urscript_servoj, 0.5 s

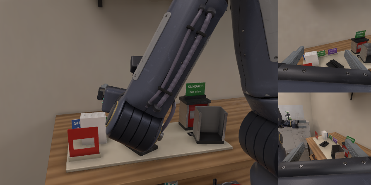R joints 10 1 0 131 75 72 41, 347 -68 348, 22 97 -7, 97 -22 10, 110. L joints 99 -1 3 133 88 89 15, 259 472 281, 99 7 -8, 5 -98 -21, 110. Torso joints 525. Base. Camera -277 451 442, 96 -1 -28, -1 -100 1
servoj([0.1704, 0.0238, -0.0041, 2.2783, 1.3016, 1.2488, 0.7182]) # right
rq_move(0) # right
servoj([1.7365, -0.0111, 0.0597, 2.3259, 1.5275, 1.5493, 0.2619]) # left
rq_move(0) # left
set_torso([0.525])
set_base([0.000, 0.000, 0.0000])

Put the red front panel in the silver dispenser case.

servoj([1.5970, 0.0608, 0.1478, 1.9661, 1.1428, 1.2835, 0.2213]) # left
rq_move(76) # left
